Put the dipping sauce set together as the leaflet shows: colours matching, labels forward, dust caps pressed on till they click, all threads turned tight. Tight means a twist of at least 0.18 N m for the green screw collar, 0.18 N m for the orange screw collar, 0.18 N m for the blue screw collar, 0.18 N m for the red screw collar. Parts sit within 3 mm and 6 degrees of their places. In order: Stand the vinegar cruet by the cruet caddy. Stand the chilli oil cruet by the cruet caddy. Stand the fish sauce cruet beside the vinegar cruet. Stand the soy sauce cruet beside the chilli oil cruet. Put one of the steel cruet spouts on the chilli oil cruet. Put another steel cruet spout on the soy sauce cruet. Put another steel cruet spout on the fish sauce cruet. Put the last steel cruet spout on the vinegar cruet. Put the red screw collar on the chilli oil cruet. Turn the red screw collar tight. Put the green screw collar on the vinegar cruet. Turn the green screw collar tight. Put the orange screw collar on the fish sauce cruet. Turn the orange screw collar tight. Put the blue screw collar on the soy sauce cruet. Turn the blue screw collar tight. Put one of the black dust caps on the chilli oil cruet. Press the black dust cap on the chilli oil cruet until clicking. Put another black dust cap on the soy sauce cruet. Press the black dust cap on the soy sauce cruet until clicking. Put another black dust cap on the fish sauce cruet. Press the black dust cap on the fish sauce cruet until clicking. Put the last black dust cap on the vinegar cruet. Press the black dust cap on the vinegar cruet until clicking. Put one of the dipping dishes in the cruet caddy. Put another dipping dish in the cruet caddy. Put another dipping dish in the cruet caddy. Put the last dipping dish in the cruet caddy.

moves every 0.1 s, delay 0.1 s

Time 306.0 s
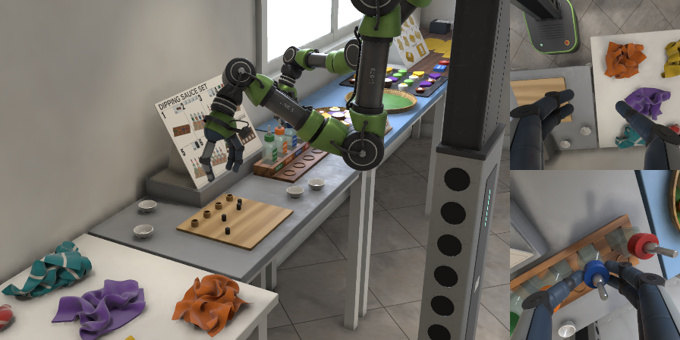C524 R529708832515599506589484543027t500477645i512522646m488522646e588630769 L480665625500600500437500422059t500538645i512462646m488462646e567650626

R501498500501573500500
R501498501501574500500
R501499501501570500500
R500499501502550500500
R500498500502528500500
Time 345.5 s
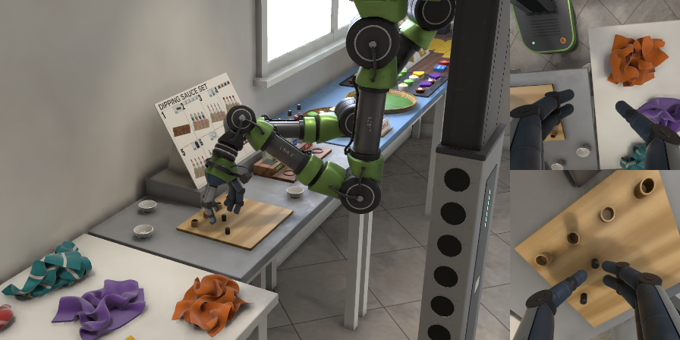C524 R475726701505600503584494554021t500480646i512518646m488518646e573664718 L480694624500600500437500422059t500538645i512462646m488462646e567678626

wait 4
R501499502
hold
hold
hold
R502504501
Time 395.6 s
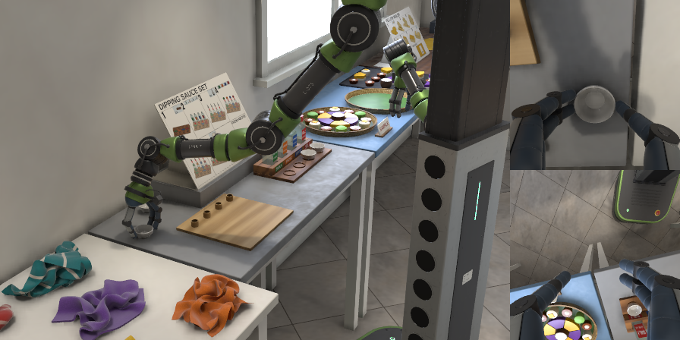C524 R630694824500600501438501422070t500456646i512543646m488543647e647678738 L417736682502600503437503422053t500536646i512465647m488466647e509659676

L506476503t500495499i500503499m500503499
L514471508t500485496i500511498m500511498
L529473519500502500500t500474493i500518496m500519496
L544479530500504500500t500472491i500521495m500521495
L560485541500506500500i500522494m500523494
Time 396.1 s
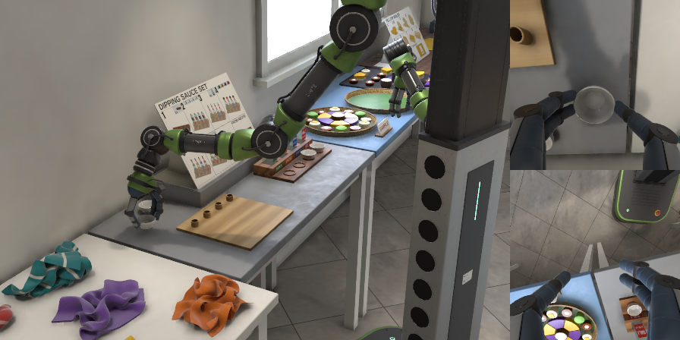C524 R630694824500600501438501422070t500456646i512543646m488543647e647678738 L422727686501600503437503423048t500533645i512467646m488467646e518665676

L569486547500507500500
L573486550500507499500
L575486551500507499500
L575486551500507499500
L575487552500507499500
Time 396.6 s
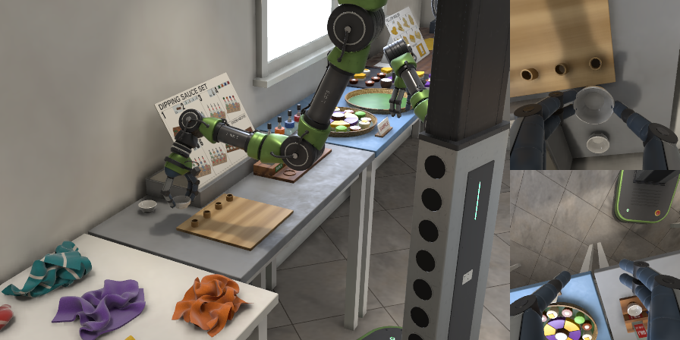C524 R631694824500600501438501422070t500456646i512543646m488543647e647678738 L446722704501600502430502428048t500532644i512468646m488467646e535673678

L574488553501507499500
L572490555501507499500
L571491558501508499500
L569493560500508499500
L568495562500508499500
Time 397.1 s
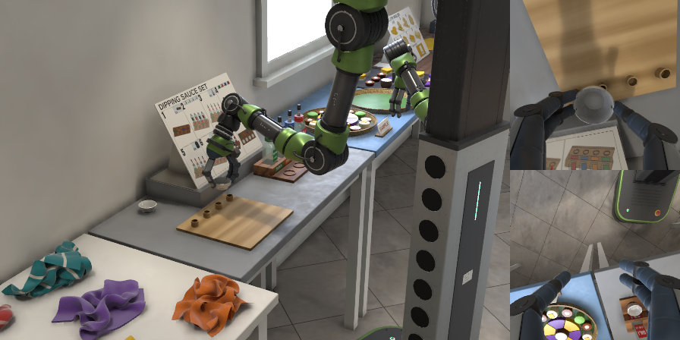C524 R631694824500600501438501422070t500456646i512543646m488543647e647678738 L476717727501600502423502436048t500532644i512468646m488467646e550676678

L566497564500507499500
L563498567501508499500
L561500568501508499500
L559502570501508499500
L558504572500508499500
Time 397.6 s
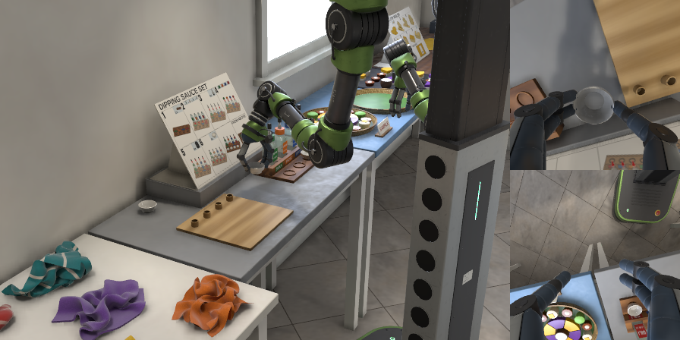C524 R631694824500600501438501422070t500456646i512543646m488543647e647678738 L502716754502600502416502445048t500532644i512468646m488467646e553675687

L556505573500508499500
L555505574500508500500
L554505573501508500500
L553505571501507500500
L547507562501506499500
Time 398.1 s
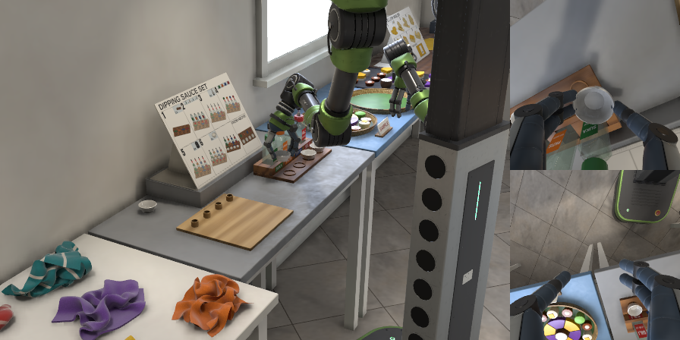C524 R631694824500600501438501422070t500456646i512543646m488543647e647678738 L526718788502600501410502456048t500532644i512468646m488467646e557664713

L539510551501505499500
L525513533501504499500
L514515518
L504512506
L501506501
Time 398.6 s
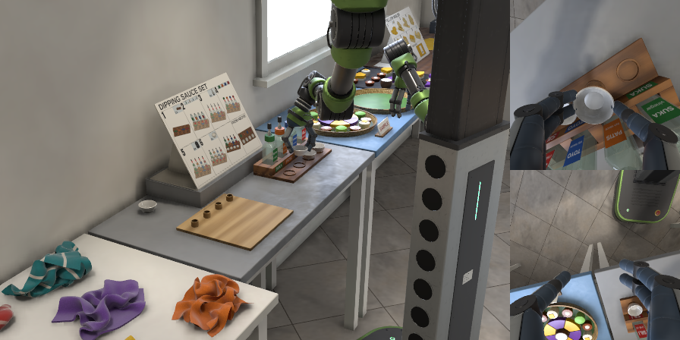C524 R631694824500600501438500422070t500456646i512543646m488543647e647678738 L538724805503600501408503461048t500532644i512468646m488467646e560654726

hold
hold
hold
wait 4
L499499498
L499499497
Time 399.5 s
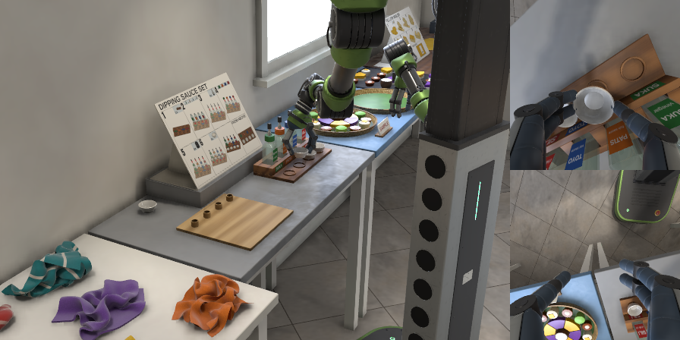C524 R631694824500600501438500422070t500456646i512543646m488543647e647678738 L538725806503600501408503461048t500532644i512468646m488467646e560654726

hold
hold
hold
L498508497
L497517497
L497520496
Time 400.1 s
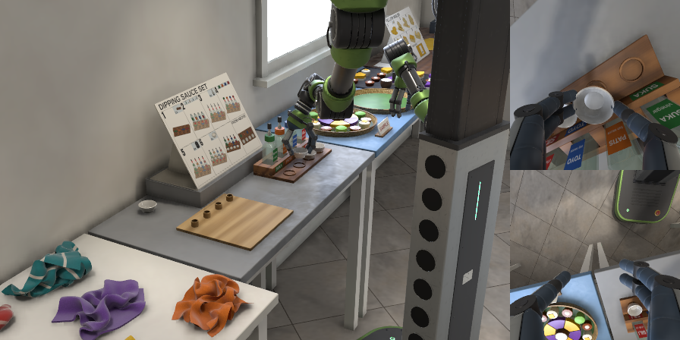C524 R631694824500600501438500422070t500456646i512543646m488543647e647678738 L538725805503600501408503461048t500532644i512468646m488467646e559654726

L498517497
L499514498
L500511499
L500507499
hold
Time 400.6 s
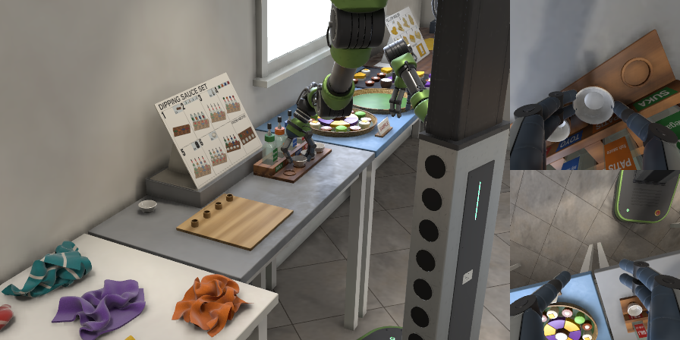C524 R631694824500600501438500422070t500456646i512543646m488543647e647678738 L537733805503600501408503461047t500532644i512468646m488467646e559653728

hold
hold
hold
hold
L500502499t500476493i500522494m500524494
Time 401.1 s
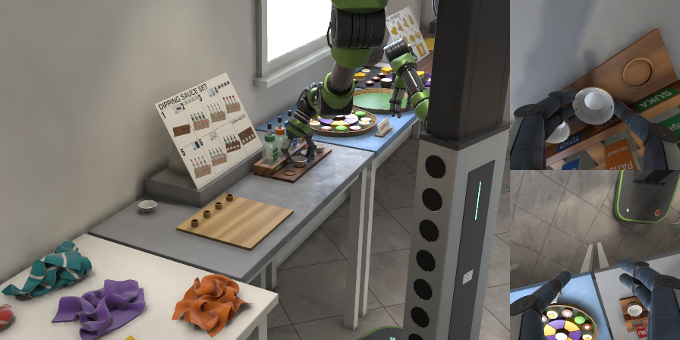C524 R631694824500600501438500422070t500456646i512543646m488543647e647678738 L537733805503600501408503461047t500531644i512468646m488467646e559653728

hold
L500502500
L501502501
hold
hold
hold
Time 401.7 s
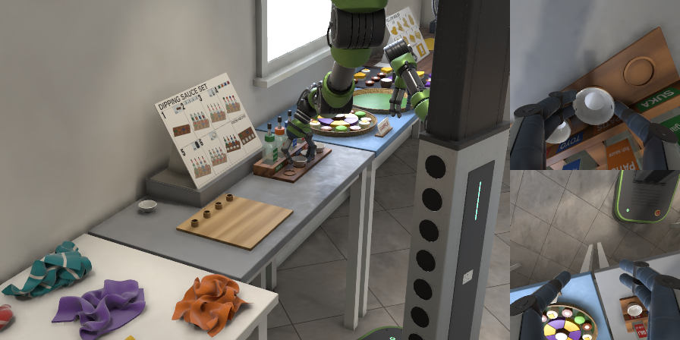C524 R631694824500600501438500422070t500456646i512543646m488543647e647678738 L537734805503600501408503461047t500532644i512468646m488467646e559652729

hold
Lt500481495i500517496m500518496
Lt500493499i500506499m500506499
Lt500501500i500499500m500499500
L499499499t500502500i500498500m500498500
L499493499t500503500i500497500m500497500
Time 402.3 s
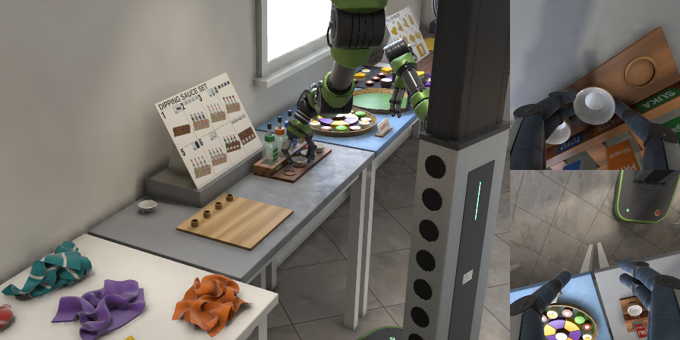C524 R631694824500600501438500422070t500456646i512543646m488543647e647678738 L538734805503600501408503461049t500533645i512467646m488467646e559652729

L500484499t500503500i500496500m500496500
L500466498t500510500i500491500m500491500
L500450498t500508500m500493500
L500432498501500500500
L499422499502498500500t500502500
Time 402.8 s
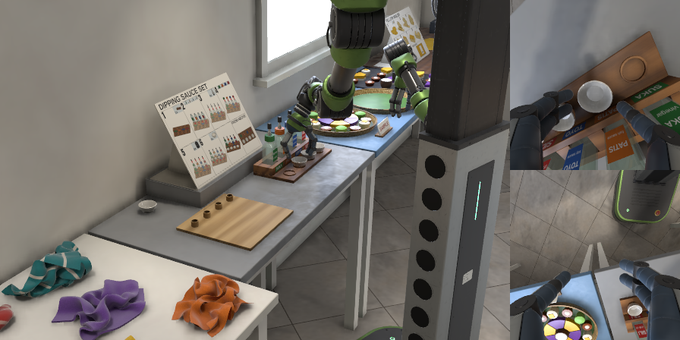C524 R631694824500600501438500422070t500456646i512543646m488543647e647678738 L537722806503600502408503461067t500543645i512459646m488458646e559655725

L495424501506493501500t500501501i500499501
L490435504511488502500
L484455505517481502500
L480472506522474501500
L476487504529463497500
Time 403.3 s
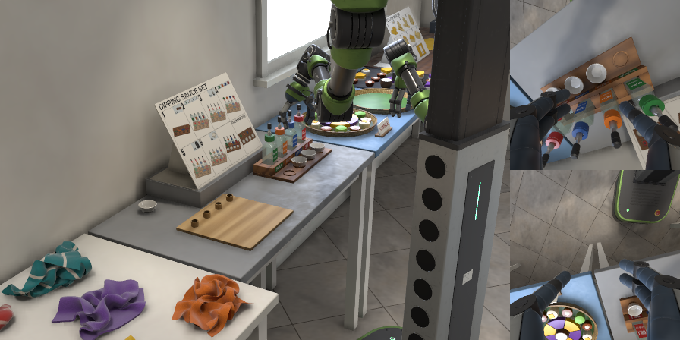C524 R631694824500600501438500422070t500456646i512543646m488543647e647678738 L535697807500599513413506452070t500544646i512457647m488457646e559657724

L474495502534454491500
L476499497536446484500
L481500492535443478500
L488499486531441471500
L494499481526441466500
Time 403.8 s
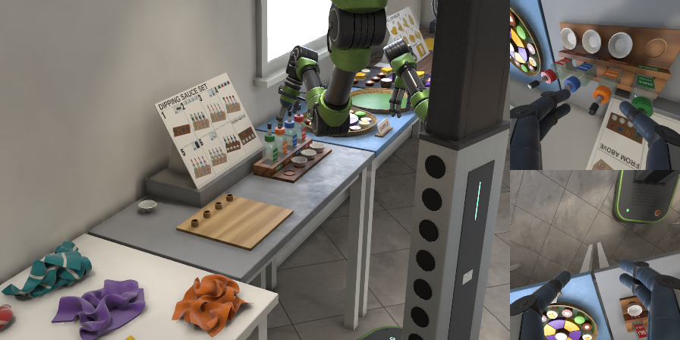C524 R631694824500600501438500422070t500456646i512543646m488543647e647678738 L525694809489584553460545420070t500544646i512457647m488457646e555664712

L500499473520441462500
L504500465513442459500
L507501453507443456500
L508503442501443455500
L505504430495444456500
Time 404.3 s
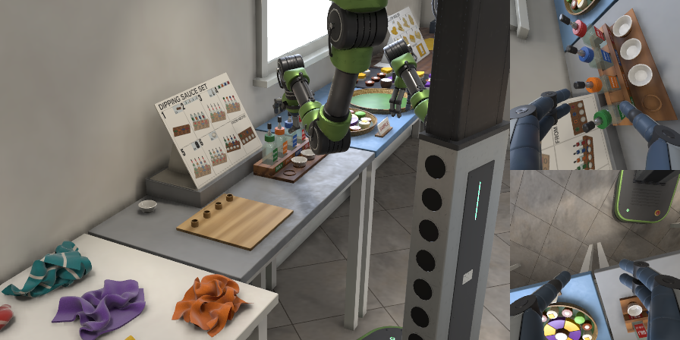C524 R631694824500600501438500422070t500456646i512543646m488543647e647678738 L525694798479575563554563443070t500544646i512457647m488457646e553672697

L500505421490446460500
L491506415488449466500
L482508414487452472500
L472509416486454478500
L464510419486455482500
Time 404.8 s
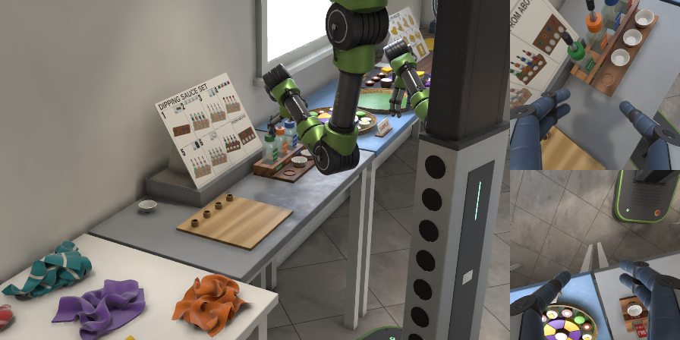C524 R631694824500600501438500422070t500456646i512543646m488543647e647678738 L524697763485592537599513509070t500544646i512457647m488457646e558678672

L457511421485454485500
L453511423484453486500
L450511425484450487500
L448511428484446488500
L442511437488439490500
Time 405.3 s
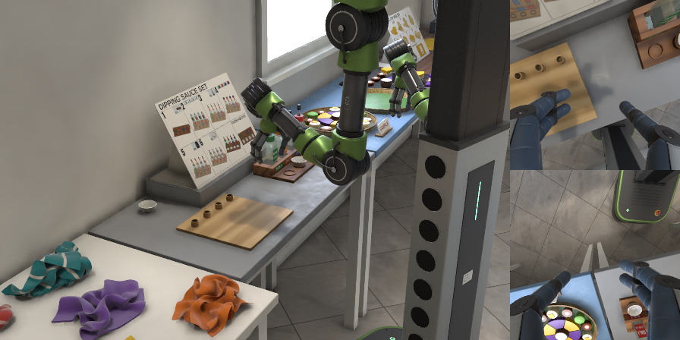C524 R631694824500600501438500422070t500456646i512543646m488543647e647678738 L509701733491599512578499563070t500544646i512457647m488457646e562678665

L436510447492433493500
L430508457495429497500
L426507463497427499500
L423508468498427501500
L420510473499429502500
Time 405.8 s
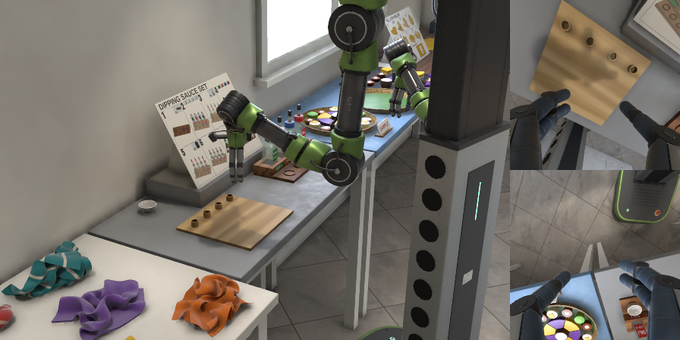C524 R631694824500600501438501422070t500456646i512543646m488543647e647678738 L481705710502600497486503599070t500544646i512457647m488457646e557678666

L417515484499438502500
L414519497499450502500
L415524513499466502500
L418528526499480502500
L422530535
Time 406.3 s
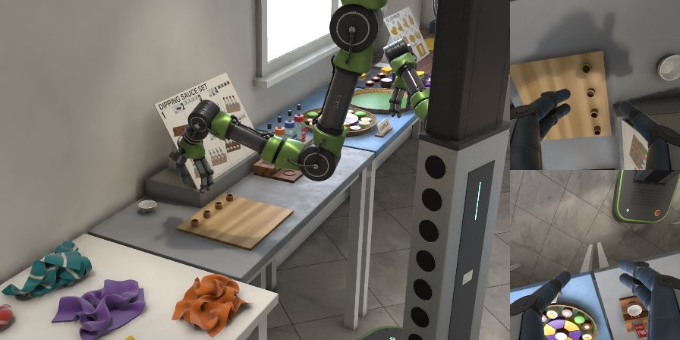C524 R631694824500600501438501422070t500456646i512543646m488543647e647678738 L447713706505600499422504562070t500544646i512457647m488457646e536674672

L426531539
L433528538499499503500
L442524533
L457517525
L471511517
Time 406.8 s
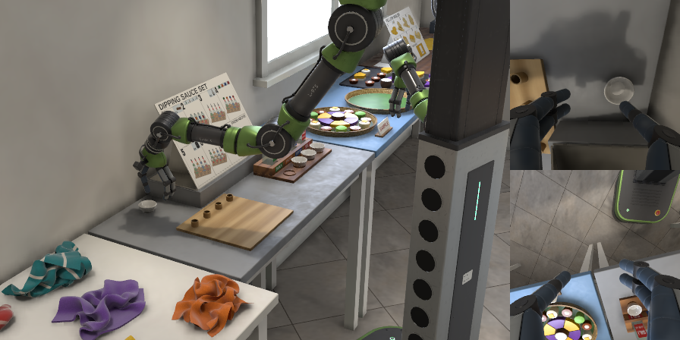C524 R630694824500600501438501422070t500456646i512543646m488543647e647678738 L421724719504600499418504557070t500544646i512457647m488457646e514662681

L485505509
hold
hold
L500499500
hold
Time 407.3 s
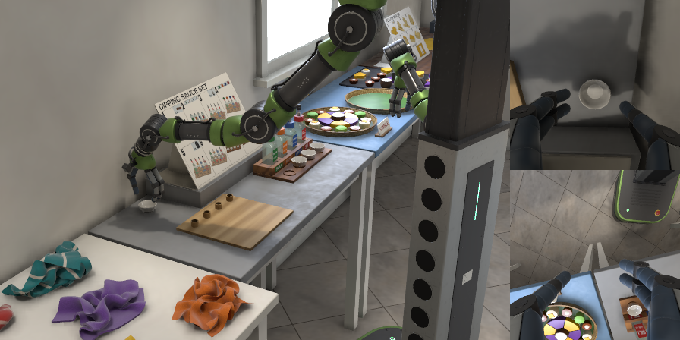C524 R630694824500600501438501422070t500456646i512543646m488543647e647678738 L413727724503600499418503558070t500544646i512457647m488457646e506655685

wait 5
L502499500
hold
hold
hold
L502503499500500499500
L503507499
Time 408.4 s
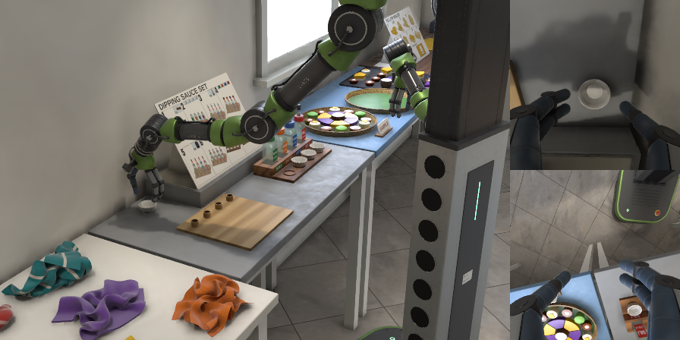C524 R630694824500600501438501422070t500456646i512543646m488543647e647678738 L413727724502600498418503558070t500544646i512457647m488457646e506655685

L503514499
L502519499
L502520499
L501516499
L501509500
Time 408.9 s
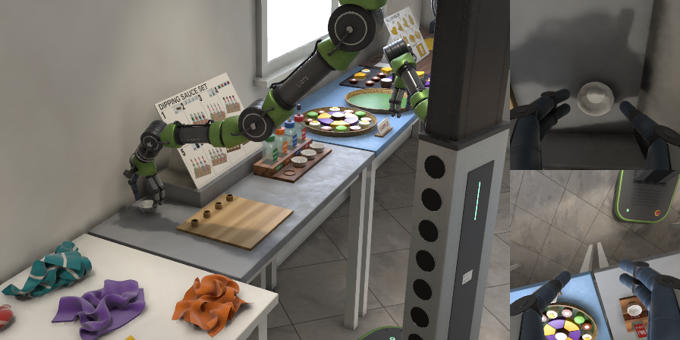C524 R630694824500600501438501422070t500456646i512543646m488543647e647678738 L414733724504600498419504558070t500544646i512457647m488457646e504653686

hold
hold
hold
Lt500496500i500504500m500504501
Lt500495500i500505500m500505501
Lm500505500
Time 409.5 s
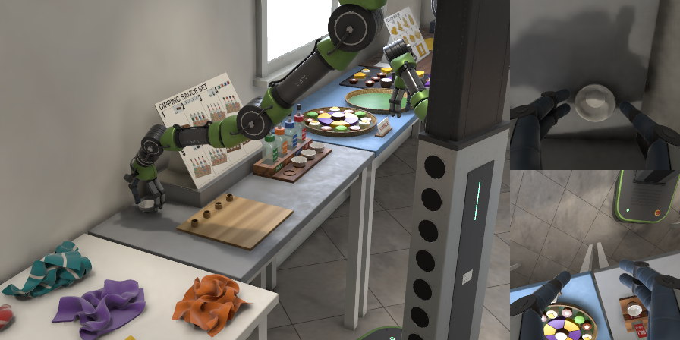C524 R630694824500600501438501422070t500456646i512543646m488543647e647678738 L414736724503600498418504558067t500543646i512458647m488459647e503652686

L501499499t500495500i500505500m500505500
Lt500495500i500505500m500505500
Lt500495500i500505500m500505500
L502494499t500495500i500505500m500505500
L506489497t500495500i500505500m500505500
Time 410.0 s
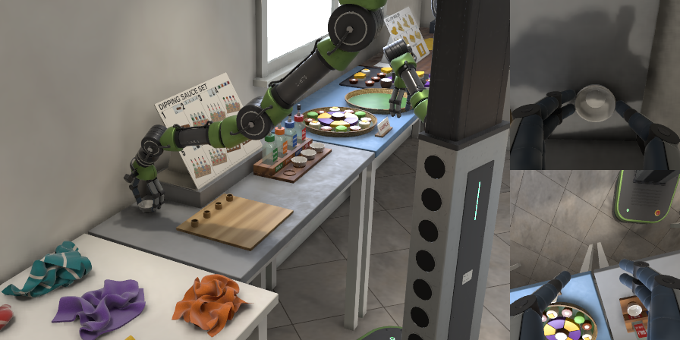C524 R630694824500600501438501422070t500456646i512543646m488543647e647678738 L414736724503600498418504558054t500536646i512465647m488465647e503652686

L517485490t500500499i500501500m500505500
L531484482t500494499i500505499m500504499
L548482471499499500500t500483496i500513497m500512497
L561479464t500473492i500520495m500518495
L571477460t500472490i500522494m500520494
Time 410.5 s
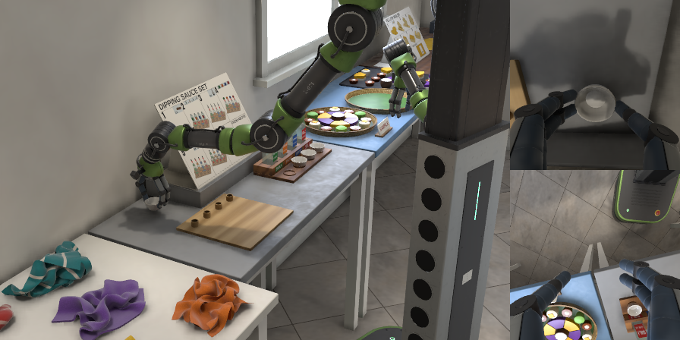C524 R630694824500600501438501422070t500456646i512543646m488543647e647678738 L424730718503600498418503557049t500534645i512467647m488468647e521666679

L576476461500501499500t500472491i500523494m500522494
L581478470500504499500
L584480483500507499500t500474492
L584485504499511499500
L582489523499514499500
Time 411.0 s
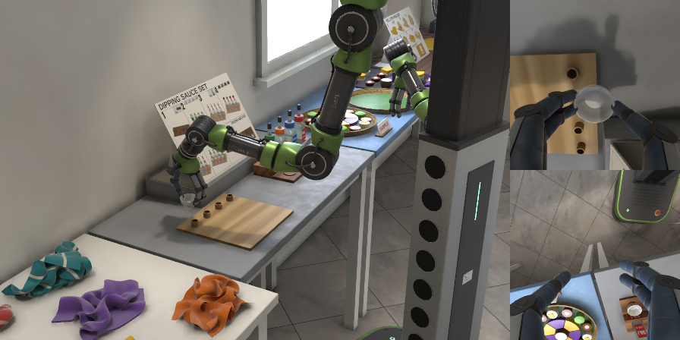C524 R631694824500600501438501422070t500456646i512543646m488543647e647678738 L452722707502600498420503560047t500532644i512467647m488468646e546676670

L577493540500517499500
L573497550500518499500
L569498557500519499500
L566499560500519499500
L561499561501519499500
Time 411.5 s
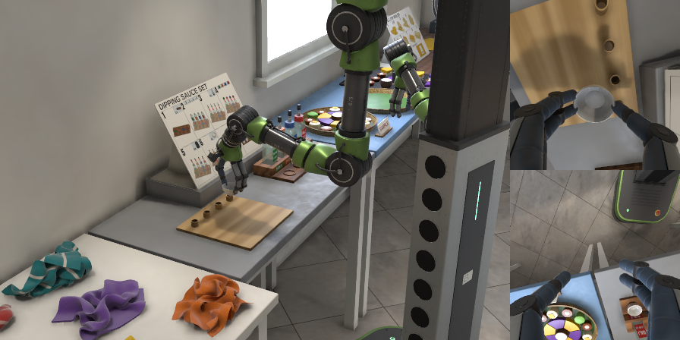C524 R631694824500600501438501422070t500456646i512543646m488543647e647678738 L486719725502600496437504578047t500532644i512467647m488468646e565678663

L557500561501519499500
L554499563501520499500
L552499567501521499500
L550499572501522499500
L549499575501521499500
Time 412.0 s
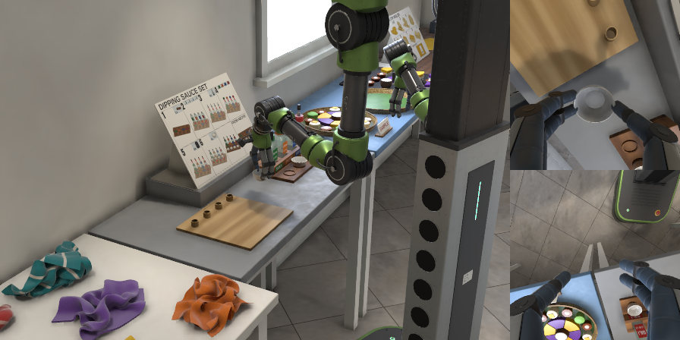C524 R631694824500600501438501422070t500456646i512543646m488543647e647678738 L508719751501600496461504592047t500532644i512467647m488468646e561678669

L547499576501519499500
L545499574501517499500
L539502565501515499500
L532506553501513499500
L521511535501509500500
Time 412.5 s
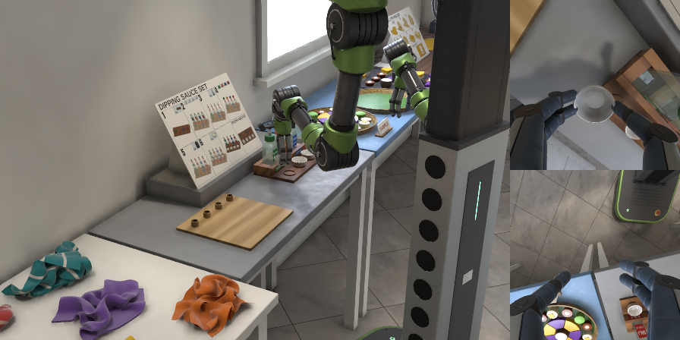C524 R631694824500600501438501422070t500456646i512543646m488543647e647678738 L525719781501600495485505599047t500532644i512467647m488468646e556675687

L512514519
L505511507501502500500
hold
hold
hold
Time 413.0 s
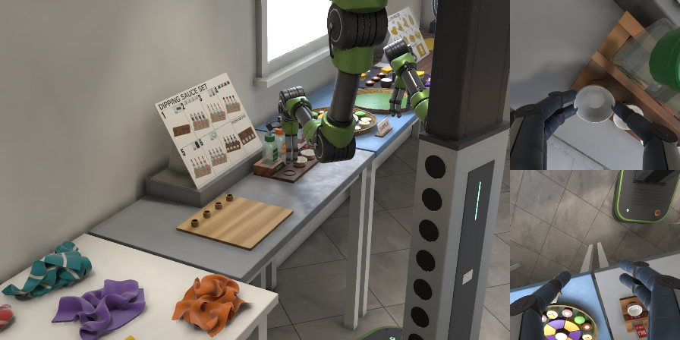C524 R631694824500600501438500422070t500456646i512543646m488543647e647678738 L529723788500600496492504600047t500532644i512467647m488468646e556674690

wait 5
L500500499
hold
hold
hold
L500509500
L500519501
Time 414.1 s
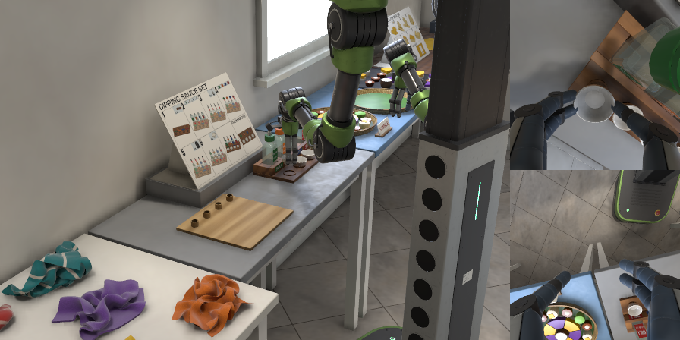C524 R631694824500600501438500422070t500456646i512543646m488543647e647678738 L529724788501600496492504600047t500532644i512467647m488468646e556674690

L501523501
L501519500
L501514500501500500500
L500511499
L500508499
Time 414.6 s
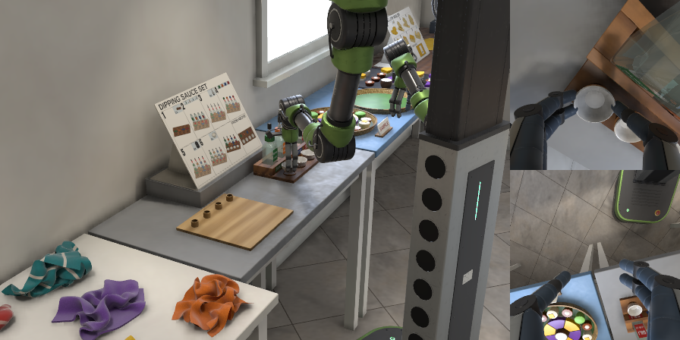C524 R631694824500600501438500422070t500456646i512543646m488543647e647678738 L529731788501600496492504600047t500532644i512467647m488468646e556674691

hold
hold
hold
Lt500487497i500512497m500512497
Lt500499500i500501500m500501500
Lt500501500i500499500m500499500
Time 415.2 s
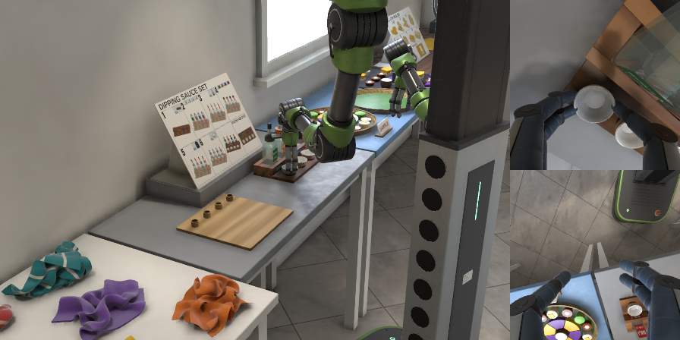C524 R631694824500600501438500422070t500456646i512543646m488543647e647678738 L529733788501600496492504600049t500533645i512466647m488468646e556674691

L500499499t500502500i500497500m500497500
L500494499t500503500i500496500m500496500
L500486499t500508500i500492500m500491500
L502473498500501500500t500510500i500492500m500491500
L506463495500503500500t500507501i500495500m500494500
